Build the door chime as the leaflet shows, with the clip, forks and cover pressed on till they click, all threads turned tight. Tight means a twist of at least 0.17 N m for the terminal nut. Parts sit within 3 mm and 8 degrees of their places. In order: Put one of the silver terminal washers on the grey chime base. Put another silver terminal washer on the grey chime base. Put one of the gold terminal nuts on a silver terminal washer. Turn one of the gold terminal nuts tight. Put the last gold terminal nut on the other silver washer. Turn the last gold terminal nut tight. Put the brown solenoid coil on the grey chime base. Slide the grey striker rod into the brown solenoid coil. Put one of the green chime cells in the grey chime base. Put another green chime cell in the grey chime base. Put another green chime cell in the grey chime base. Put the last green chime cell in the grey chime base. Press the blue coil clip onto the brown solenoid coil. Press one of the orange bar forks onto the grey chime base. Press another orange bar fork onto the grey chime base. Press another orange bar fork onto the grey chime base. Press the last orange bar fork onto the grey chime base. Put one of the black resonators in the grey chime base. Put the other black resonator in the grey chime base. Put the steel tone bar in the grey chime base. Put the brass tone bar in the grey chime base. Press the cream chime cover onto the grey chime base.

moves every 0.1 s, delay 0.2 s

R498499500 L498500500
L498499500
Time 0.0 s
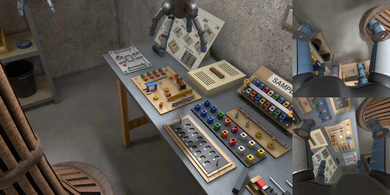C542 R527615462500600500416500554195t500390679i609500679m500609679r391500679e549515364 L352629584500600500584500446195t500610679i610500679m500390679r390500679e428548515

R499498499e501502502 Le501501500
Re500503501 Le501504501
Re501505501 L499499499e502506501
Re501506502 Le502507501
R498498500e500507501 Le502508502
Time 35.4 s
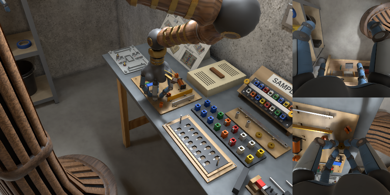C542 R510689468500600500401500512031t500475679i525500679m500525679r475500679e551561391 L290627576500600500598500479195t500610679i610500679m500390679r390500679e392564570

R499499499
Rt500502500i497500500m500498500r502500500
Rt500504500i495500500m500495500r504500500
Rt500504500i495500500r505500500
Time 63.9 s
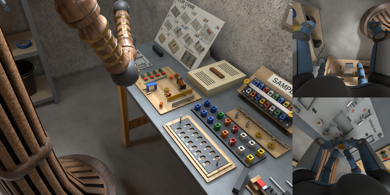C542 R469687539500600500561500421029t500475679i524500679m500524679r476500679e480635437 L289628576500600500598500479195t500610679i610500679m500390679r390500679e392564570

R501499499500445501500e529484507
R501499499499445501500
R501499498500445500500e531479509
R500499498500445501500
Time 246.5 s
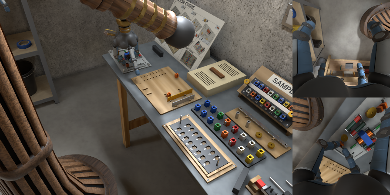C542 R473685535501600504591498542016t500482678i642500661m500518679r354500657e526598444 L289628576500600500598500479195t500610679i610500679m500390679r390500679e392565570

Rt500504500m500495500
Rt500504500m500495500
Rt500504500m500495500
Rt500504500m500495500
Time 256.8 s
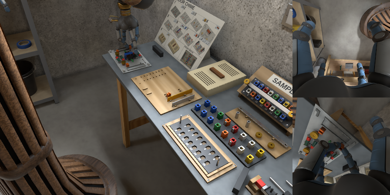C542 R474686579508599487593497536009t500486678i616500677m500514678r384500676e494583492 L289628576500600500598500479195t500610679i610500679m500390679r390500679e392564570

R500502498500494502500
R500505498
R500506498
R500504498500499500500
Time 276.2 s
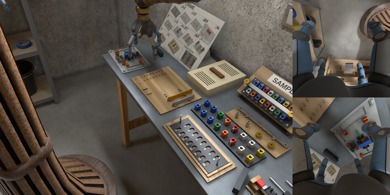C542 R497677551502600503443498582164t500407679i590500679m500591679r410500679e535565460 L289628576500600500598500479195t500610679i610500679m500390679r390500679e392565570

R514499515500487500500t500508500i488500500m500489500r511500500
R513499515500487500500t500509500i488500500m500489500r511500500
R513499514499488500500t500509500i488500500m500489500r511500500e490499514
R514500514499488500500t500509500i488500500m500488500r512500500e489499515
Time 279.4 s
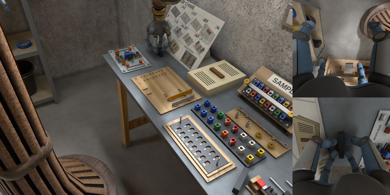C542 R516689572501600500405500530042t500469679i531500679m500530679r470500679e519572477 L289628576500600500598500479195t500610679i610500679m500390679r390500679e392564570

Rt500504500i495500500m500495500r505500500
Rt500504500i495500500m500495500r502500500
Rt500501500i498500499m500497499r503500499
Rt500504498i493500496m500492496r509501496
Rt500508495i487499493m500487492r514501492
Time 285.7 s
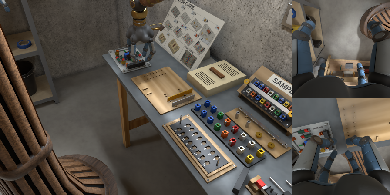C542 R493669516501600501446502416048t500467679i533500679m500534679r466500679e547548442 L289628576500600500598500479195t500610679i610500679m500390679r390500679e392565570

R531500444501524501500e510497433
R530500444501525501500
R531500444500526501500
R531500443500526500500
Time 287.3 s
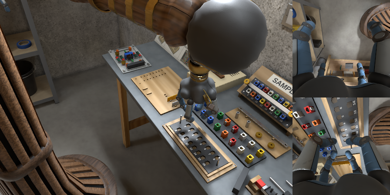C542 R548670417509599506419503559048t500466679i534500679m500534679r466500679e525540328 L290627575500600500598500479195t500610679i610500679m500390679r390500679e392565570

R530499445500524498500e492471493
R530499445500523498500e493478495
R530499445500521498500e493482495
R530500446500520499500e497485499
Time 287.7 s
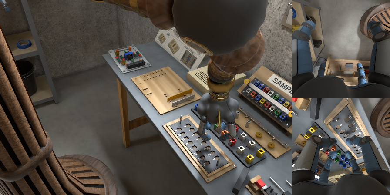C542 R562670392512599503447504585048t500466679i534500679m500534679r466500679e519528322 L290627576500600500598500479195t500610679i610500679m500390679r390500679e393564570

R528507450500518499500e500495501
R524516457499515499500e501508500
R514521473499509499500e503516501
R504521490499505499500
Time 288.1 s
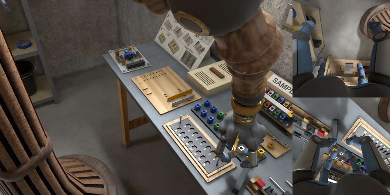C542 R576673366514599499479504598048t500466679i534500679m500534679r466500679e517524321 L290627576500600500598500479195t500610679i610500679m500390679r390500679e393565570

R499513499
hold
R498499500
hold
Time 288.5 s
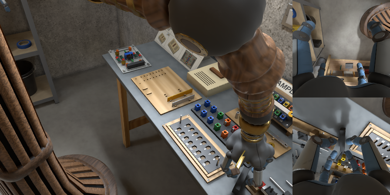C542 R579680361515599497486505599048t500466679i534500679m500534679r466500679e518529321 L290627576500600500598500479195t500610679i610500679m500390679r390500679e392565570

hold
hold
R499499501
R498499501
hold
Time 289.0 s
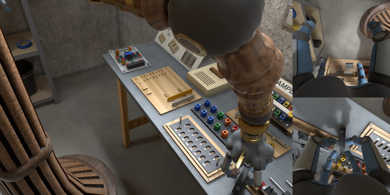C542 R579680361515599497486505599048t500466679i534500679m500534679r466500679e518529321 L290627576500600500598500479195t500610679i610500679m500390679r390500679e392565570

hold
hold
Rt500502499i498500499m500498499r502500499
Rt500505498i493500497m500493497r506500497
Rt500501500i499500500m500499500r501500500
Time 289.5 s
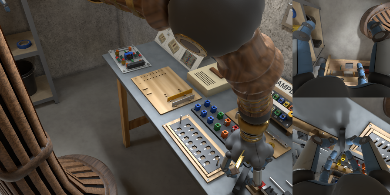C542 R579680361515599497486505599048t500466679i534500679m500534679r466500679e518529321 L290627576500600500598500479195t500610679i610500679m500390679r390500679e392565570

Rt500503499i496500499m500495499r505500499
Rt500506498i491500497m500491497r509500497
Rt500499501i501500501m500501501r499500501
R500501501501500499500
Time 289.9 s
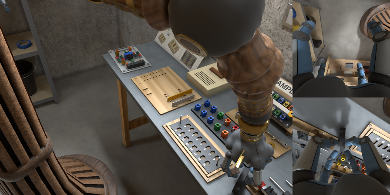C542 R579680361515599497486505599039t500470678i529500677m500529677r471500677e518529321 L290627576500600500598500479195t500610679i610500679m500390679r390500679e392565570

R502505503502500498500
R502511503503501498500i503500501
R500515501503501498500e500514499
R498515499503501497500e500512500
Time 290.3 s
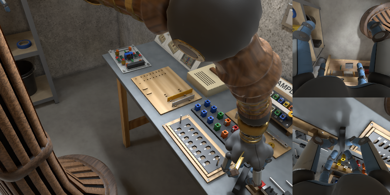C542 R580683363517599500486503599043t500469679i531500678m500531679r469500678e517532321 L290627576500600500598500479195t500610679i610500679m500390679r390500679e392565570

R499511500
R498506500
R498501500501500499500
hold
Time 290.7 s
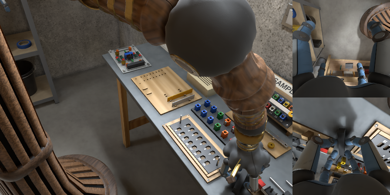C542 R580688363519598502487500599043t500468679i531500679m500531679r469500678e517536320 L290627576500600500598500479195t500610679i610500679m500390679r390500679e392565570

R499498500500500500500
Rt500505500i496500500m500496500r504500500
R499499499
Rt500505500i495500500m500495500r504500500
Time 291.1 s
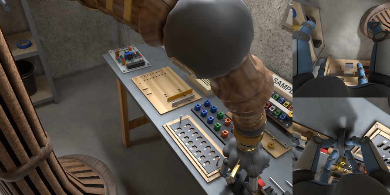C542 R580688363519598503487500599043t500469679i531500679m500531679r469500678e517537320 L290627576500600500598500479195t500610679i610500679m500390679r390500679e392565570

Rt500505500i495500500m500495500r504500500
Rt500503500i495500500m500495500r504500500
Rt500500499i501500500m499500500r502500500
Rt500505497i494499497m500494497r505500497
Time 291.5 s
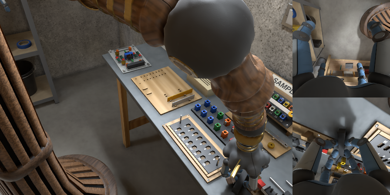C542 R580688362519598503487500599032t500475680i527501679m500526679r473500679e517536320 L290627576500600500598500479195t500610679i610500679m500390679r390500679e392565570

Rt500509496i489499494m500489494r510501495
Rt500511495i484499492m499485492r514501493
hold
R498497500i486497493
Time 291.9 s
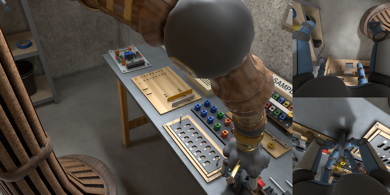C542 R580688362519598503487500599028t500477678i525502678m501524678r476499678e517536320 L290627576500600500598500479195t500610679i610500679m500390679r390500679e392565570

R498495500m498488494
R499491500i487496494r511503494
R499486500e502487502
R499486500e503486503
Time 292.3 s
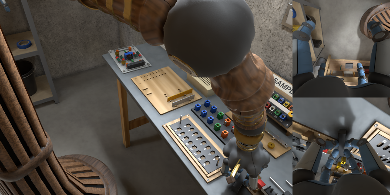C542 R580687362519598503487500599026t500477678i524502678m502523677r477498678e517536320 L290627576500600500598500479195t500610679i610500679m500390679r390500679e392565570

hold
R498498500i487495493m497488494r510504495
hold
hold
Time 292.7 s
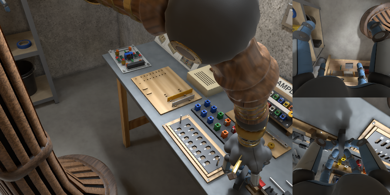C542 R580683363519598503487500599026t500477678i524502678m502523677r477499677e517531320 L290627576500600500598500479195t500610679i610500679m500390679r390500679e392565570

R499486500i487494494
R497473503e500474502
R489466516500501500500e501470504
R480468532500502500500i487493493m496488494r510505495e501476504
R475479544500502500500e504492505
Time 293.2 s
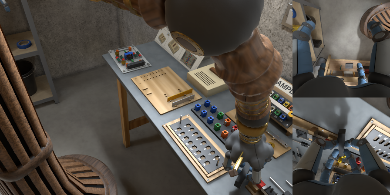C542 R580678363520598503487500599027t500477678i524502678m502523677r477499677e517526320 L290627576500600500598500479195t500610679i610500679m500390679r390500679e392565570

R471492551500502501500e508508506
R470498554500502501500e512517509
R470499554501502500500e513520510
R469500553501503500500i487493493m495488494r510506495
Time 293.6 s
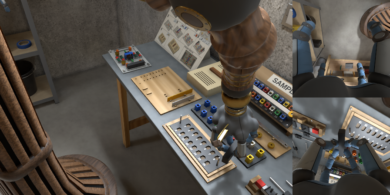C542 R570669381519598502491500600027t500477678i524502678m502523677r477499677e518522322 L290628576500600500598500479195t500610679i610500679m500390679r390500679e392565570

R469499553500503500500
R468499553500503500500
R469499554500503500500
R469500554500503500500t501509496i487492493m494488495e525529533
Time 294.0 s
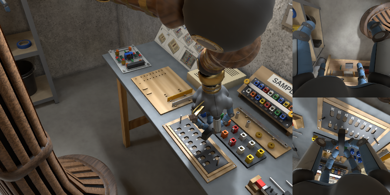C542 R557669405519598501495500600027t500477678i524501678m502523678r477499677e524532327 L290627576500600500598500479195t500610679i610500679m500390679r390500679e393565570

R470500553501503500500
R469499553501503501500
R469499553500503501500
R469499553500503500500
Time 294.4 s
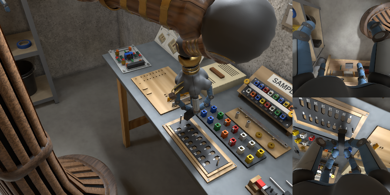C542 R543669432519598500500499600027t500477678i524501678m502523678r477499677e536548344 L290627576500600500598500479195t500610679i610500679m500390679r390500679e393565570

R469499553501504500500e518530553
R469499553501504500500t501509496i487491493m494488494r510507495
R469500553500503500500
R470500553500503500500
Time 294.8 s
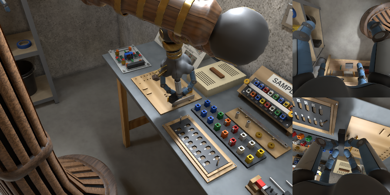C542 R532668453519598500505499600027t500477678i524501678m502523678r477499677e543558360 L290627576500600500598500479195t500610679i610500679m500390679r390500679e393565570

R470499553501504500500
R469499553501504500500e501523563
R469499552501503500500
R470499552501503500500t501509495m493488494
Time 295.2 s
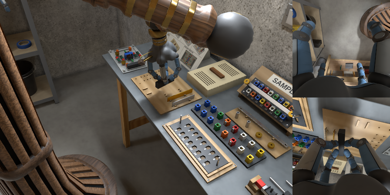C542 R519669477518598499511499599027t500477679i524501678m502523678r477499677e547572386 L290627576500600500598500479195t500610679i610500679m500390679r390500679e392565570

R470499552501503500500
R470499553501503500500e486514563
R470499553501503500500e483510563
R470499552501503500500e479510560
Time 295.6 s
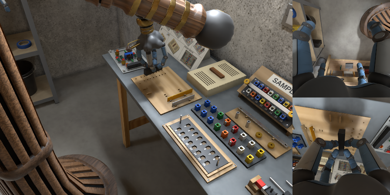C542 R506668501518598498516499599027t500477678i524501678m501523678r477499677e544580413 L290627576500600500598500479195t500610679i610500679m500390679r390500679e392565570

R470500552501503500500e476509557
R470499552501503500500e474506556
R470499552502503500500e472503554
R471499552502503500500t501509496m492488494r510508495e469500553
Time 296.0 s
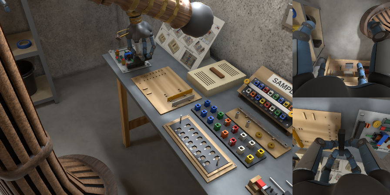C542 R494669525518598496521500598027t500477678i524501678m501523678r477499677e536585440 L289628576500600500598500479195t500610679i610500679m500390679r390500679e392565570

R472498552502503500500e466498551
R472498552502502500500e463497550
R472499552502502500500e461495548
R472501552502502500500e457493547
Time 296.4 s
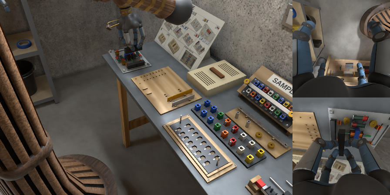C542 R481669549517598495527500596027t500477678i524501678m501523678r477499678e523585464 L289628576500600500598500479195t500610679i610500679m500390679r390500679e392564570

R473505550502502500500e453494544
R478518541502502500500e454501534
R484530530e457507525
R493531515t501509495m491488493e470509514
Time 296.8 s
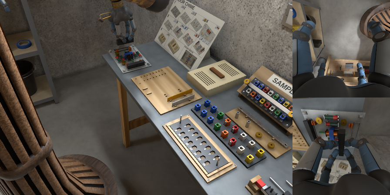C542 R468670572517598494530500595027t500477678i524501678m501523678r477499678e504582485 L289628576500600500598500479195t500610679i610500679m500390679r390500679e392565570

R500523504502500500500
R504512499
R503503498502500500500
hold
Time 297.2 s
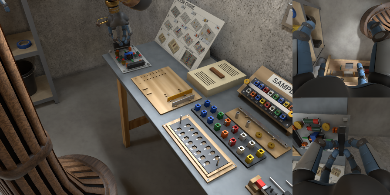C542 R463683581517598494532500595027t500477678i524501678m501523678r477499678e491585492 L289628576500600500598500479195t500610679i610500679m500390679r390500679e392564570

Rt501509496
Rt501509496
Rt501509495r511509494
Rt501509495
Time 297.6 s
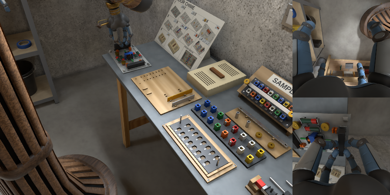C542 R464684581517598496532499595027t500477678i524501678m501523678r477499678e491586491 L289628576500600500598500479195t500610679i610500679m500390679r390500679e392564570

R501499497t501509495m491488494
Rt501509496
Rt501509496
Rt501509496
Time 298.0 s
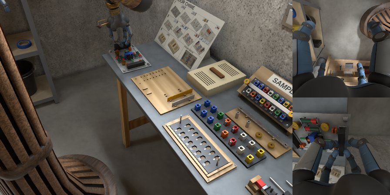C542 R464684581517598496532498595027t500477678i524501678m501523678r477499678e492586491 L289628576500600500598500479195t500610679i610500679m500390679r390500679e392564570

Rt501509495
R500500498500500499500t501509495
R499501498501500498500t501509495
R499504497502500498500t501509495
R500507498t501509496
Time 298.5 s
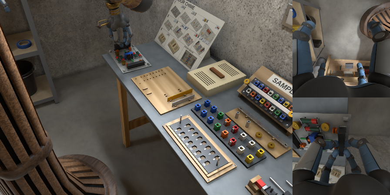C542 R464684581518598496532498595027t500477678i524501678m501523678r477499678e492586491 L289628576500600500598500479195t500610679i610500679m500390679r390500679e392564570

R501507498t501509496
Rt501509496
Rt501509495
Rt501509495
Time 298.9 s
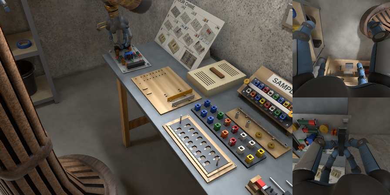C542 R463687581520598497532496595027t500477678i524501678m501523678r477499678e491588491 L289628576500600500598500479195t500610679i610500679m500390679r390500679e392564570

Rt501509495
Rt501510495i485490492m491486492r513509493
R500500499t501511495m491485492
Rt501505497i492496496m496492496r507504497
Rt500500499i500501500m500500501r500500501
R500500498t500499500i501500500m500501500r499500500
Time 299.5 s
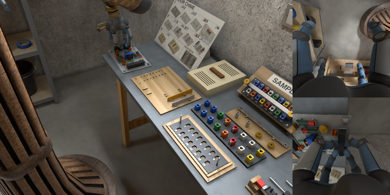C542 R463687581520598497532496595026t500477678i524501678m501523678r477499677e491588491 L289628576500600500598500479195t500610679i610500679m500390679r390500679e392564570

Rt500499500i502499500m499502500r498501500
Rt500498500i502499500m499502500r497501500
Rt500497500i503499500m499503500r497501500
Rt500494500i506498500m498506500r494501500
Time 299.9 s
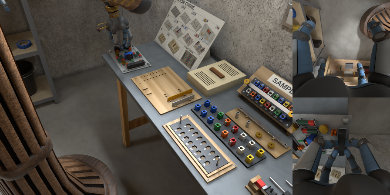C542 R464687581520598497532496595030t500475678i526502678m502525678r475498678e491588490 L289628576500600500598500479195t500610679i610500679m500390679r390500679e392564570

Rm498506500
Rt500497501i503499501r497501501
Rr498501501
R501496499
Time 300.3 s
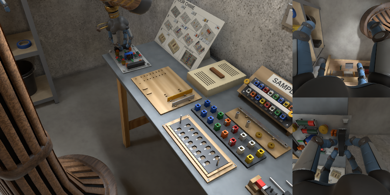C542 R463687581520598497532496595041t500470678i531501678m500530678r470499678e491588490 L289628576500600500598500479195t500610679i610500679m500390679r390500679e392564570

R501492499
R500485498
R500477498
R501474499e505488505
